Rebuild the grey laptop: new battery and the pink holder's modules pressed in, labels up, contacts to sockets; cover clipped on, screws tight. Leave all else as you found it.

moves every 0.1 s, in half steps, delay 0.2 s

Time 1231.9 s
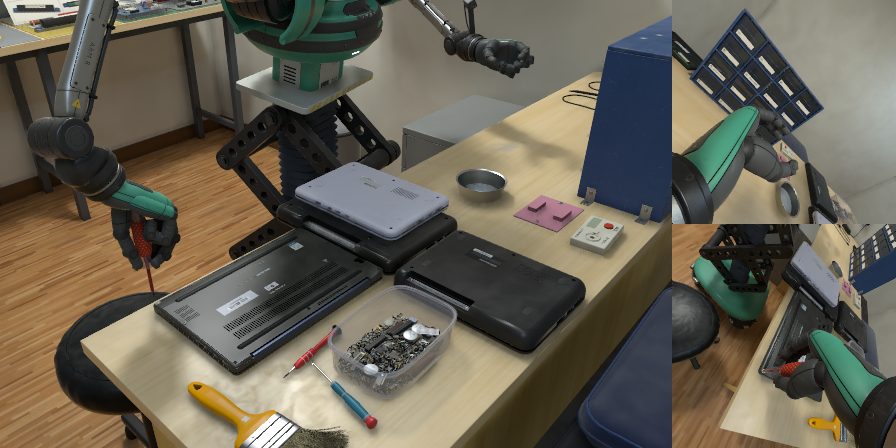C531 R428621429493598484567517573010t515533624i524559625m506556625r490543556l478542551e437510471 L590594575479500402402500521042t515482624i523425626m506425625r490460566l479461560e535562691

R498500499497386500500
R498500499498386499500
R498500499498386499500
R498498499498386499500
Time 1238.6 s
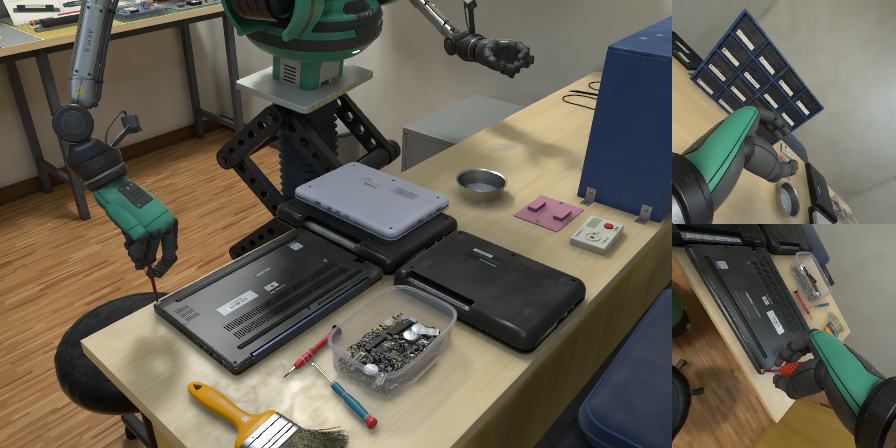C531 R429623428481598499594518470009t516533624i524558626m506556625r490543556l478542551e435504476 L590595575479500402402500521042t515482624i523425626m506425625r490460566l479461560e535562691

R498504499500532500500
R498504499500546500500
R498504499501560498500
R497504497501572498500
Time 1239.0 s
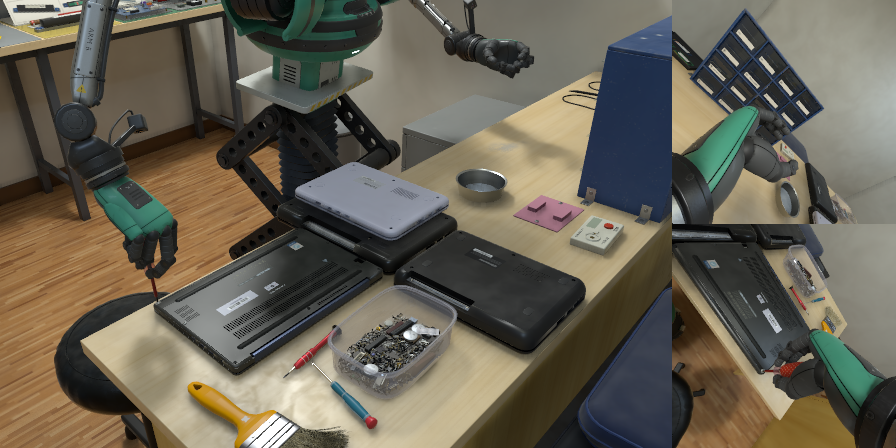C531 R429623428481598501589518459009t516533624i524558626m506556625r490543556l478542551e435504477 L590595575479500402402500521042t515482624i523425626m506425625r490460566l479461560e535562691

R496504499502578501500
R497504500502580501500
R497504500502578501500
R497504500500568500500
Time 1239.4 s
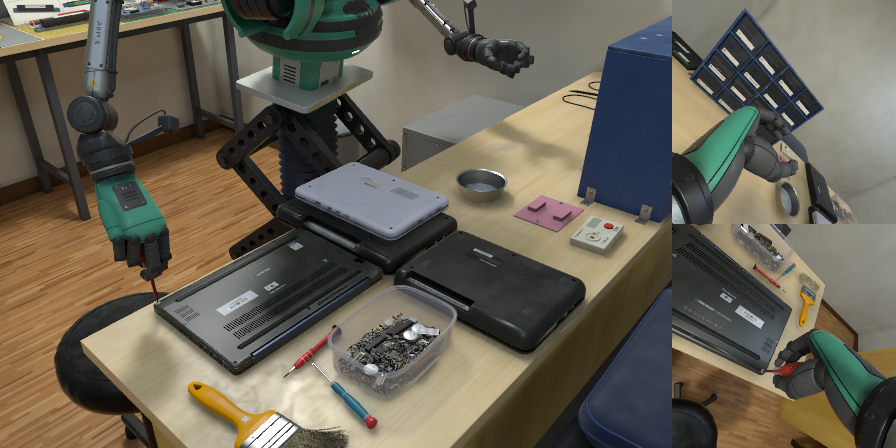C531 R429623427484598510560518422009t516533624i524558626m506556625r490543556l478542551e434500481 L590594575479500402402500521042t515482624i523425626m506425625r490460566l479461560e535562691

R497504500501556498500
R499504502501534498500
hold
hold
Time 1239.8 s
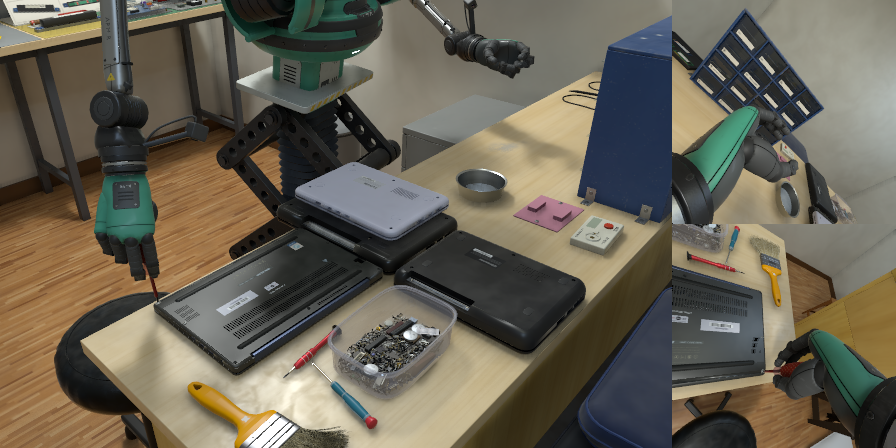C531 R428623428491598516516518403009t516533624i524558626m506556625r490543556l478542551e427500487 L590594575478500402402500522042t515482624i523425626m506425625r490460566l479461560e535562691

hold
R500492500
R500484500500494500500
R501486498500456500500e568476467
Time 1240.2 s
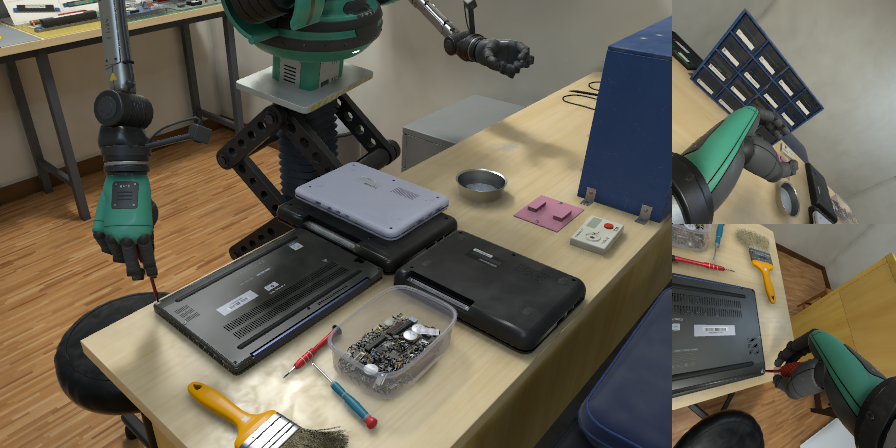C531 R428623428491598517510518402009t516533624i524558626m506556625r490543556l478542551e424501489 L590595575478500402402500522042t515482624i523425626m506425625r490460566l479461560e535562691

R503494500500416500500e560494458
R505500504501392498500
R503500503498386499500
R501500506500386500500
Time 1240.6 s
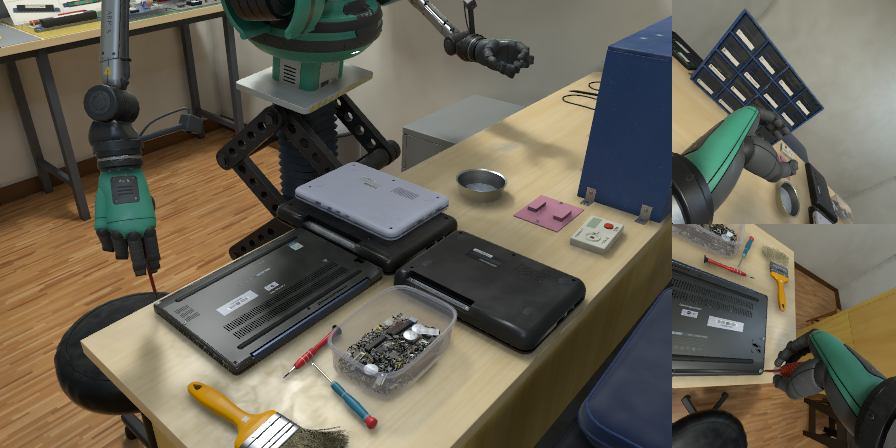C531 R429621427486598514539518410010t516533624i524558626m506556625r490543556l478542551e435498483 L590595575479500402402500521042t515482624i523425626m506425625r490460566l479461560e535562691

R501500506500386500500
R502500507501384498500
R502500504501384498500
R499500504500386500500t502517495i497490496
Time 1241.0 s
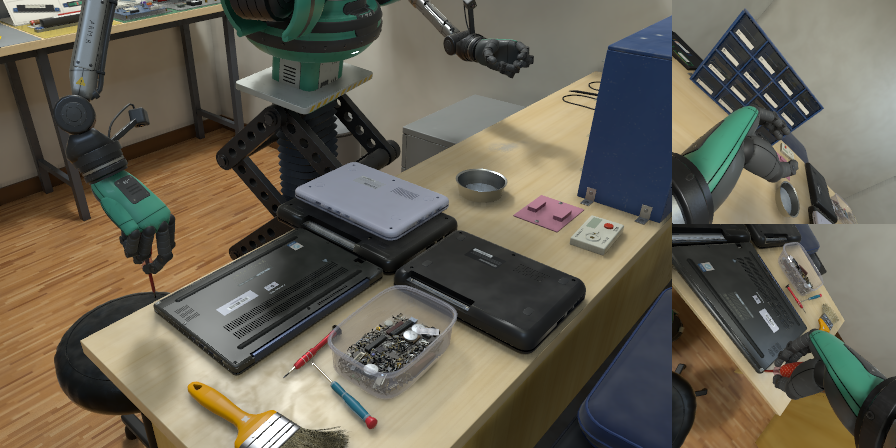C531 R429621428480598500593519468010t516533624i524558626m506556625r490543556l478542551e435503478 L590594575479500402402500521042t515482624i523425626m506425625r490460566l479461560e535562691

R499500504498386499500
R499498504498386499500
R497500503500386500500e516516480
R497500503500384500500
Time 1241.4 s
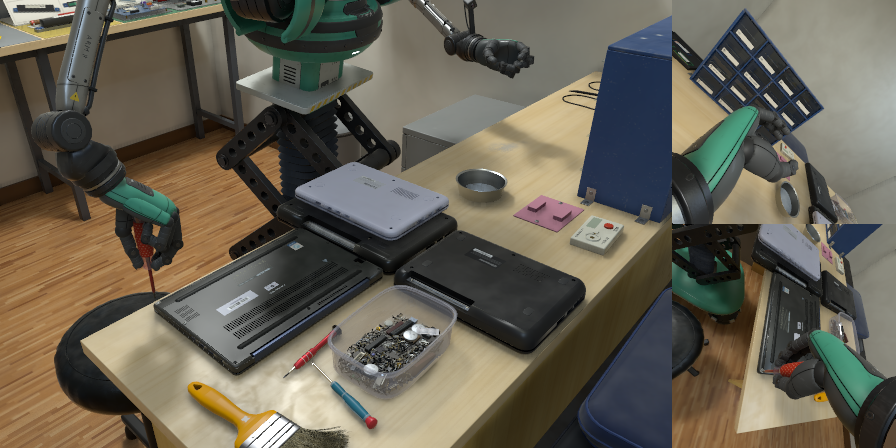C531 R429621429487598486586518548010t516533624i523559626m506556625r490543556l478542551e435509473 L590594575479500402402500521042t515482624i523425626m506425625r490460566l479461560e535562691

R497500503500384500500
R496500502498386499500
R496500499498386499500
R496498499498386499500
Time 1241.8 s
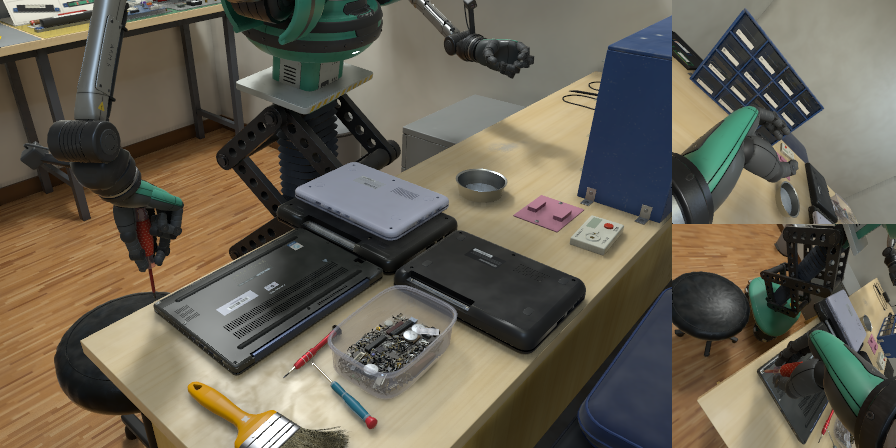C531 R429621429502598481521518596010t516533624i523559626m506556625r490543556l478542551e438511470 L590595575479500402402500521042t515482624i523425626m506425625r490460566l479461560e535562691

R498498499497386500500
R498500499497386500500
R498500496497384500500e523470513
R498500496498386499500
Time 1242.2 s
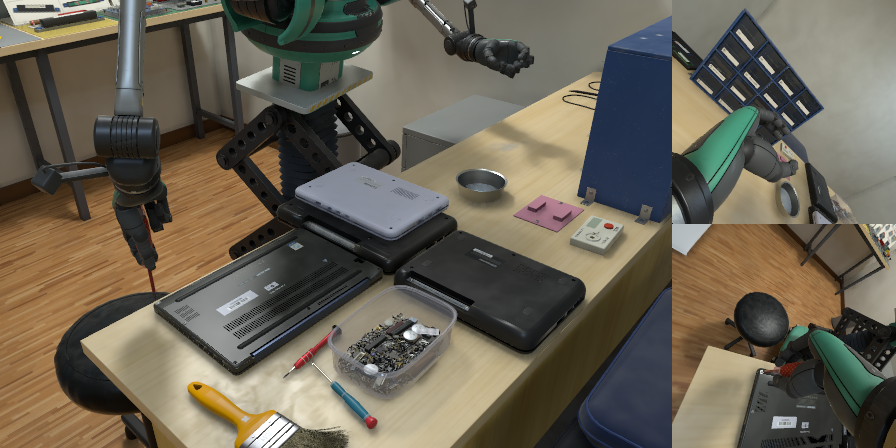C531 R428621429516598489444518581010t516533624i523559626m506556625r490543556l478542551e441507471 L590594575479500402402500521042t515482624i523425626m506425625r490460566l479461560e535562691

R501500496498392499500
R503500497500428500500t501517494
R503500500500470500500
hold
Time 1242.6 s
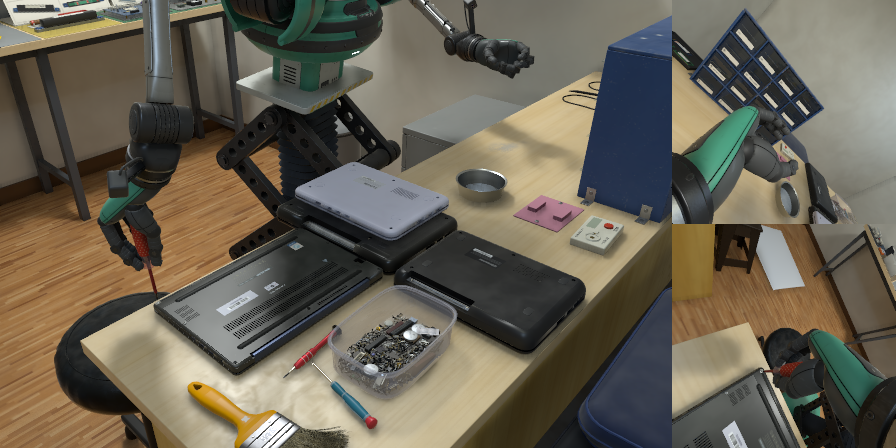C531 R428621429520598505403519513010t516533624i523559626m506556625r490543556l478542551e444501474 L590595575479500402402500521042t515482624i523425626m506425625r490460566l479461560e535562691

hold
R498502499
R497506497
R497506497
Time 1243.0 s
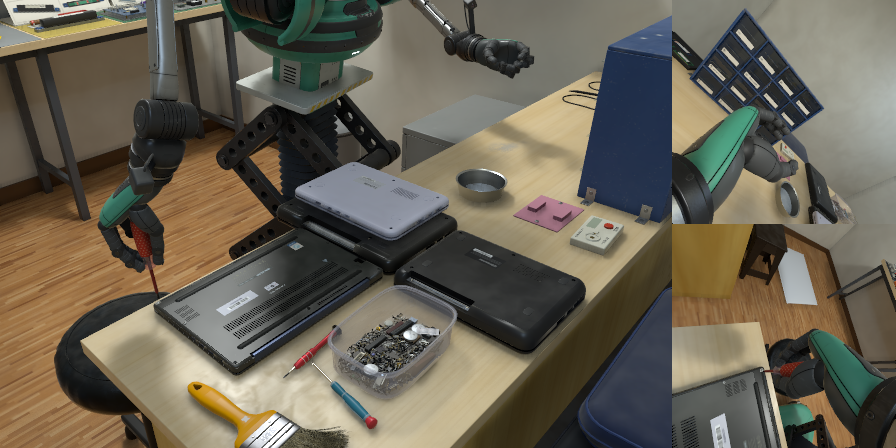C531 R428622429519598508402519500010t515533624i523559626m506556625r490543556l478542551e445500475 L590594575479500402402500521042t515482624i523425626m506425625r490460566l479461560e535562691

hold
R500502500
R502504501
R500504500
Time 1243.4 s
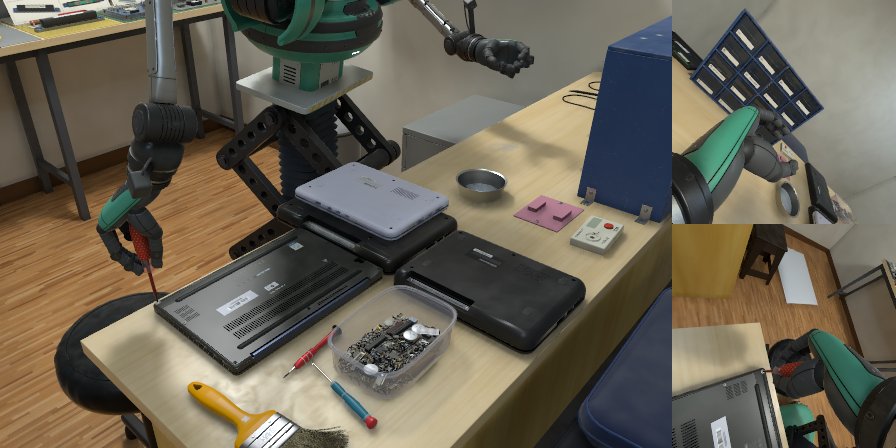C531 R428623429519598508402519500010t515533624i523559626m506556625r490543556l478542551e445501474 L590594575479500402402500521042t515482624i523425626m506425625r490460566l479461560e535562691

hold
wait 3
R500500503
hold
hold
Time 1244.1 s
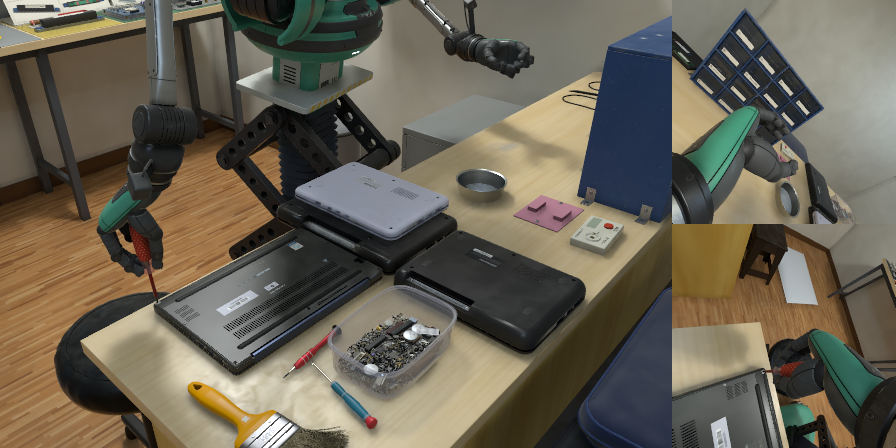C531 R428623429519598508402519500010t515533624i523559626m506556625r490543556l478542551e445501474 L590595575479500402402500521042t515482624i523425626m506425625r490460566l479461560e535562691

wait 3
R500502497
Rt500516494i499490496
R500502500
hold
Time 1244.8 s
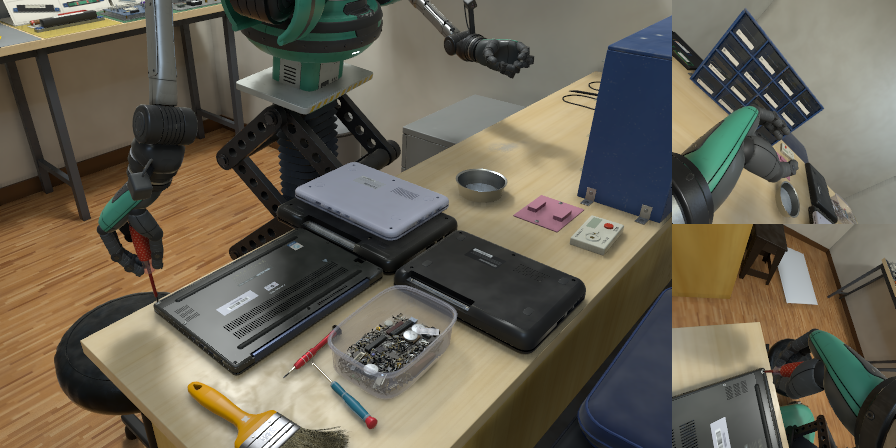C531 R428623429519598508402519500010t515533624i523559625m506556625r490543556l478542551e445501474 L590595575479500402402500521042t515482624i523425626m506425625r490460566l479461560e535562691

hold
R500500500499504502500
R502502501500516500500
R502504501500532500500
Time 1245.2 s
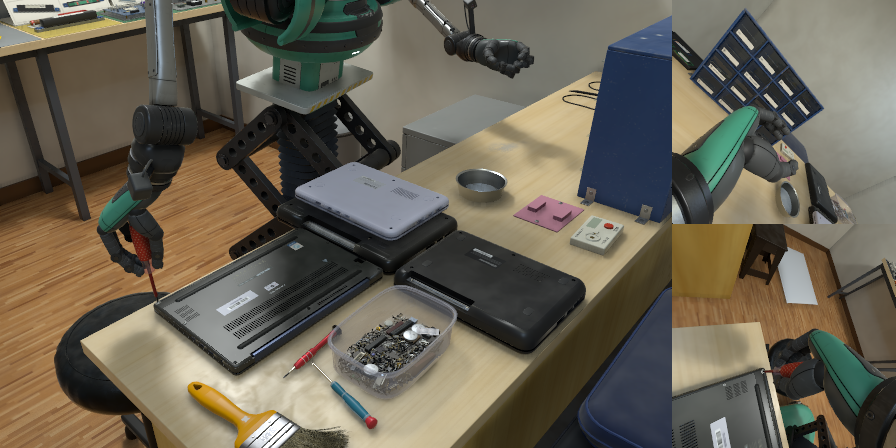C531 R428623429519598507402519501010t515533624i524558625m506556625r490543556l478542551e445501474 L590595575479500402402500521042t515482624i523425626m506425625r490460566l479461560e535562691

R502504501500548500500
R500504503500562500500
R502504504501572498500
R502504504501578498500
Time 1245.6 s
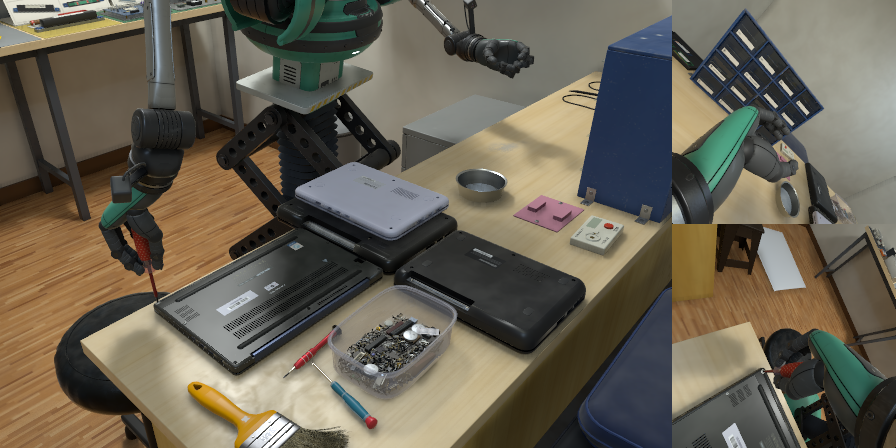C531 R428623429520598502405519527010t514533624i524558625m506556625r490543556l478542551e444503473 L590595575479500402402500521042t515482624i523425626m506425625r490460566l479461560e535562691

R503504503500580500500
R503504503500578500500t502517495i498491497
R502504501501568498500
R500504500501554498500
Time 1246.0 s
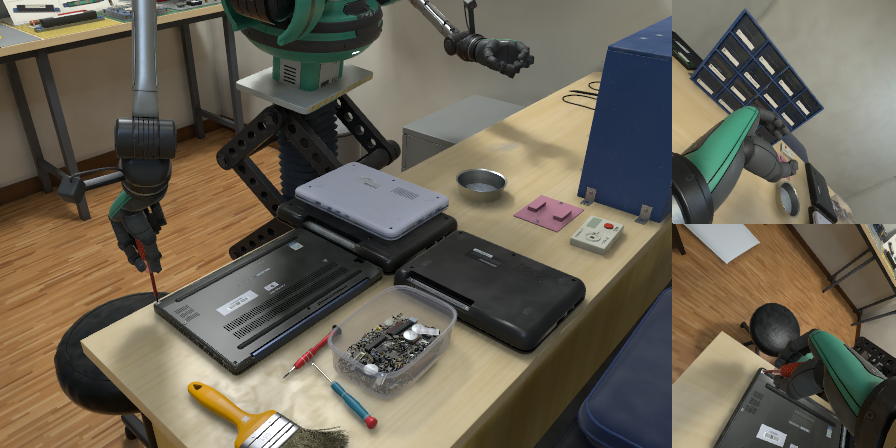C531 R428623430518598490434519573010t514533624i524558625m506556625r490543556l478542551e442507471 L590595575479500402402500521042t515482624i523425626m506425625r490460566l479461560e535562691

R500504500500530500500
R500504500500512500500
hold
hold
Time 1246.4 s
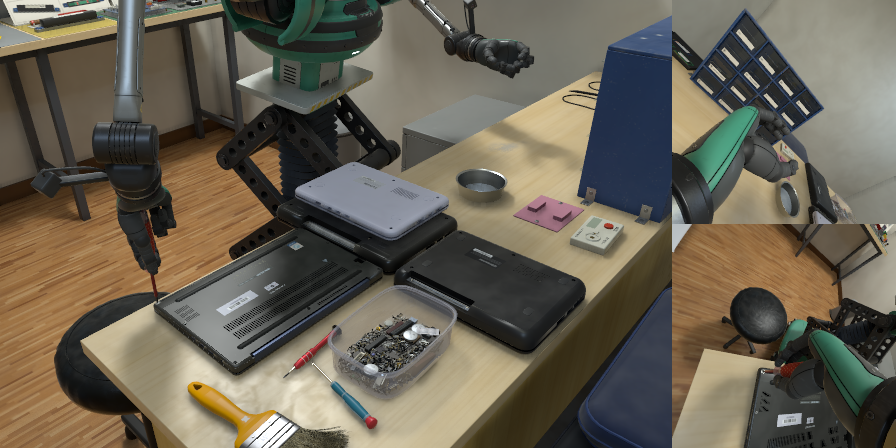C531 R429623430514598485460519590010t514533624i524558625m506556625r490543556l478542551e440509470 L590595575479500402402500521042t515482624i523425626m506425625r490460566l479461560e535562691

R498504499500502500500
R500504500500516500500
R500504500500532500500
R501504498500548500500
R501504498500562500500t503517495m500496498
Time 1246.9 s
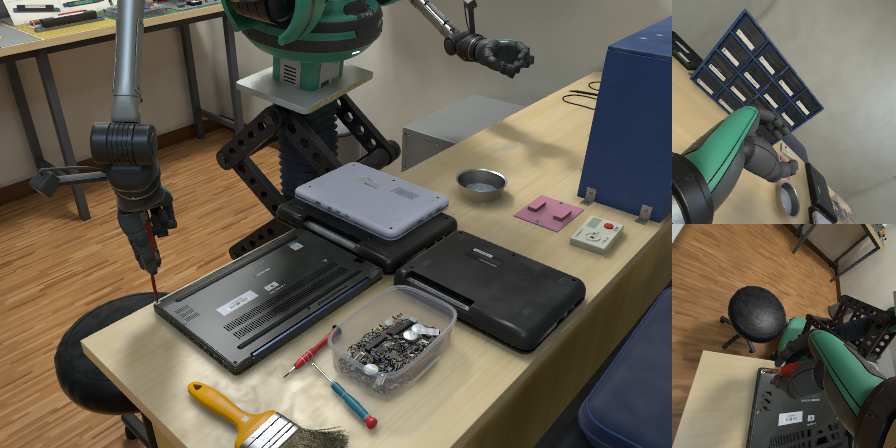C531 R429623430514598484465519592010t515533624i524558625m506556625r490543556l478542551e440509470 L590595575478500402402500522042t515482624i523425626m506425625r490460566l479461560e535562691

R503504497501572498500
R503504497501578498500
R503504497500580500500
R503504497500578500500
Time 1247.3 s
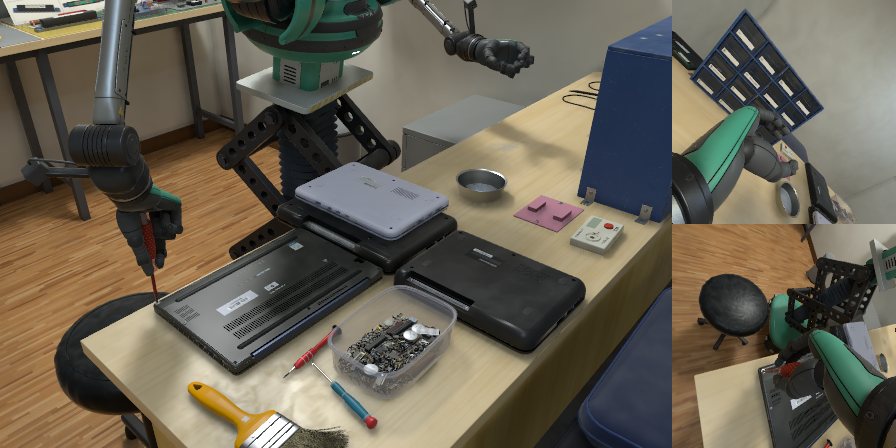C531 R429623429506598480505520598010t515533624i524558625m506556625r490543556l478542551e438511470 L590595575479500402402500521042t515482624i523425626m506425625r490460566l479461560e535562691

R503504497501568498500
R503504497501554498500
R501504498500530500500
R500504500
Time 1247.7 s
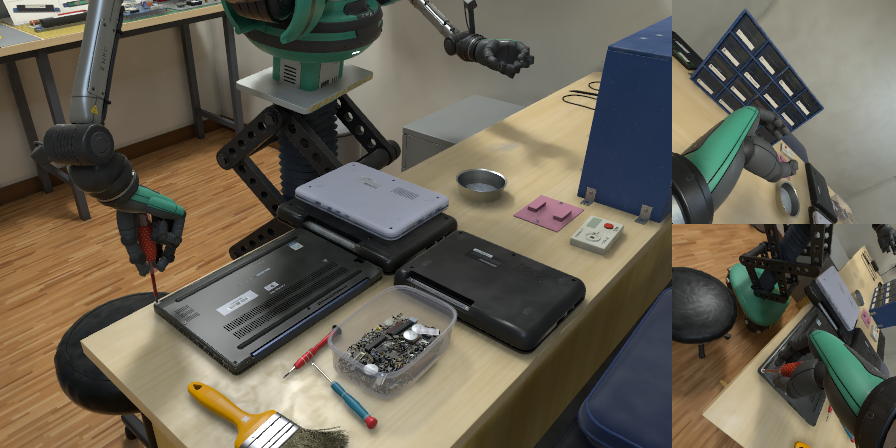C531 R429623429495598480555519581010t515533624i524559625m506556625r490543556l478542551e436512471 L590595575479500402402500521042t515482624i523425626m506425625r490460566l479461560e535562691

R498504499500502500500
R498504499
R498504499500504500500
R500504500500516500500
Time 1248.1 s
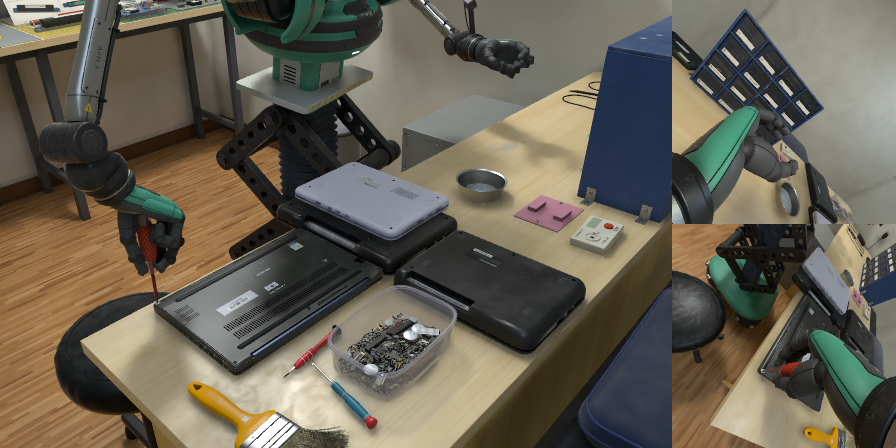C531 R430623429493598481566519573010t515533624i524558625m506556625r490543556l478542551e435511471 L590595575479500402402500521042t515482624i523425626m506425625r490460566l479461560e535562691

R500504497500532500500
R500504497500550500500
R500504497500562500500
R500504497500572500500
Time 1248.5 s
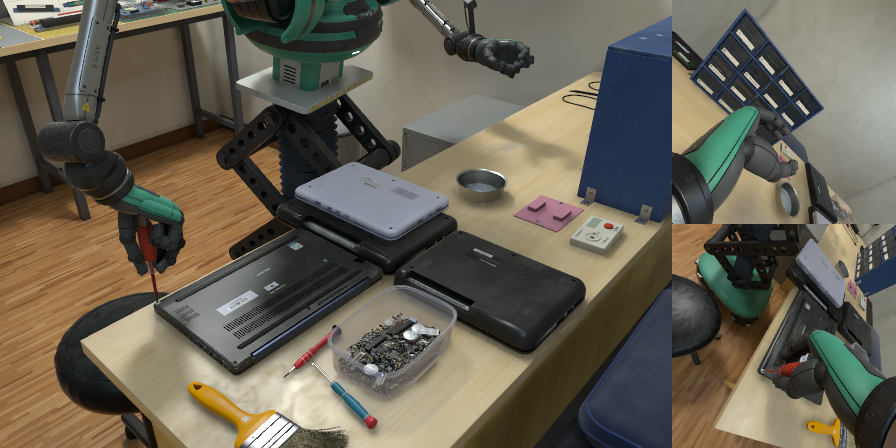C531 R430623429491598481571519567010t515533624i524558625m506556625r490543556l478542551e435511472 L590595575479500402402500521042t515482624i523425626m506425625r490460566l479461560e535562691

R500504497500578500500
R498504496501580498500
R498504496503578500500
R498504496502568501500
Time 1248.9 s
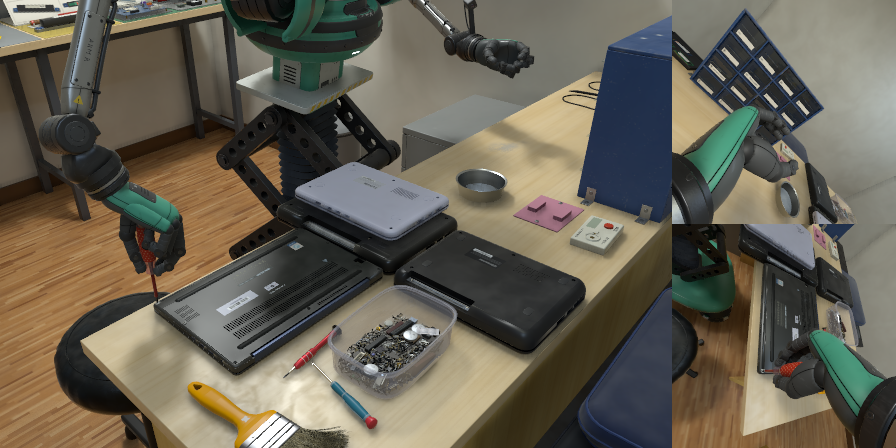C531 R430623428482598488596520521010t515533624i524559625m506556625r490543556l478542551e434508474 L590595575479500402402500521042t515482624i523425626m506425625r490460566l479461560e535562691

R498504499500554500500
R498504499500532500500
hold
hold
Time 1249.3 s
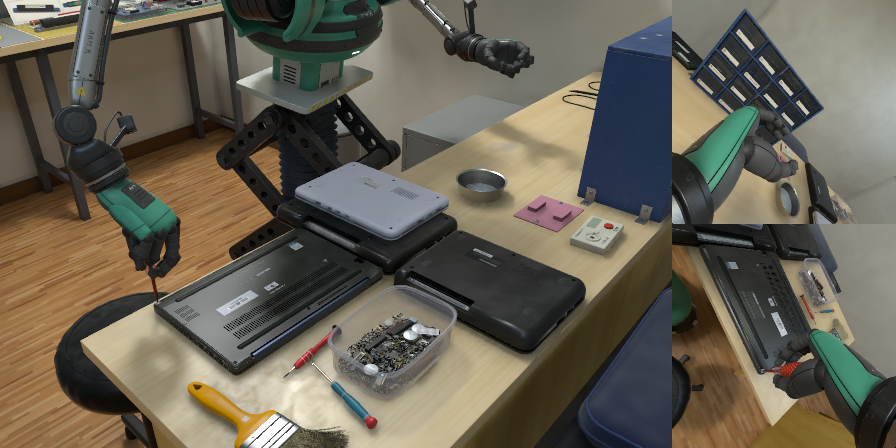C531 R429623428479598498595519474010t515533624i524558625m506556625r490543556l478542551e434505477 L590595575479500402402500521042t515482624i523425626m506425625r490460566l479461560e535562691

R499504502
R499504502500508500500
R497504500500524500500
R497504500500542500500
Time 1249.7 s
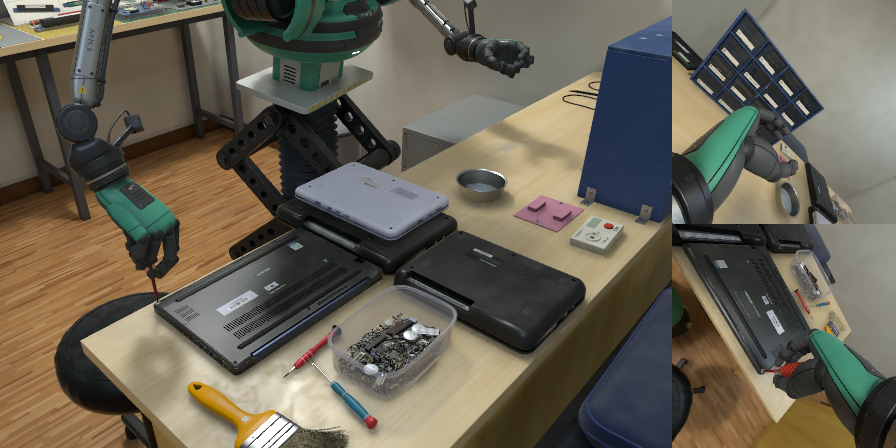C531 R429623428479598500593520469010t515533624i524559625m506556625r490543556l478542551e434504477 L590595575479500402402500521042t515482624i523425626m506425625r490460566l479461560e535562691

R497504497500554500500
R497504497500566500500
R496504499502576501500
R496504499502580501500
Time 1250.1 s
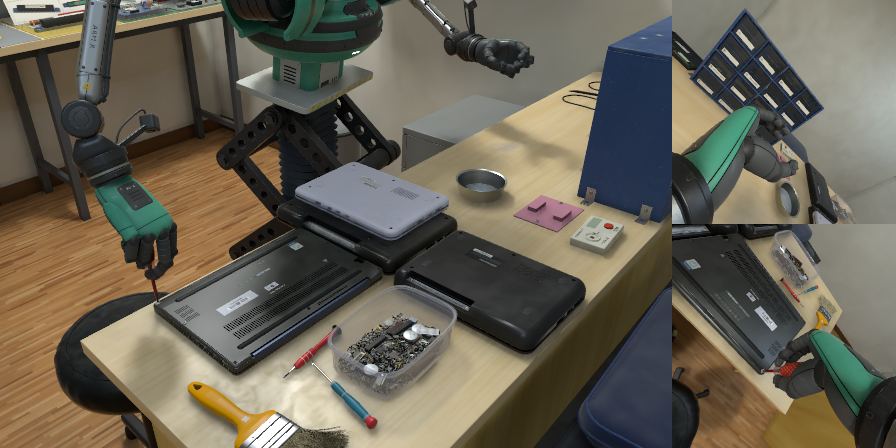C531 R429623427480598505582519446010t515533624i524558625m506556625r490543556l478542551e434503479 L590595575479500402402500521042t515482624i523425626m506425625r490460566l479461560e535562691

R496504499500580500500
R496504499500572500500
R494504501502562501500
R497504500502542501500
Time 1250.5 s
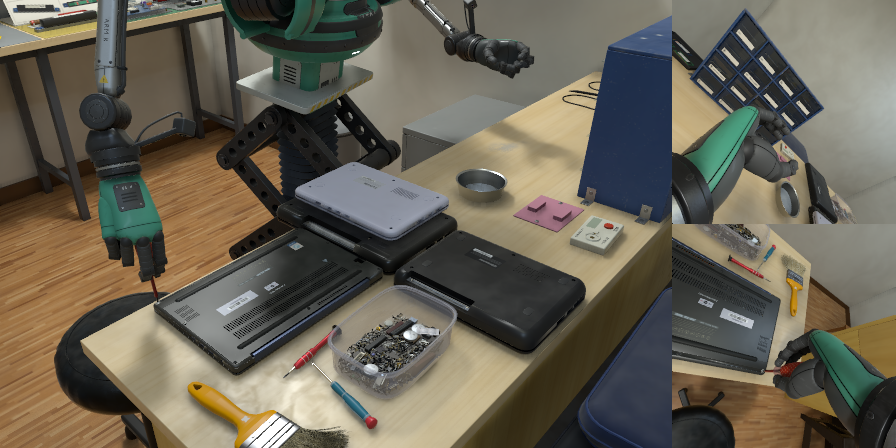C531 R429623427486598514540519410010t515533624i524558625m506556625r490543556l478542551e433500482 L590595575479500402402500521042t515482624i523425626m506425625r490460566l479461560e535562691

R499504502500520500500t503517494
hold
hold
R500504500
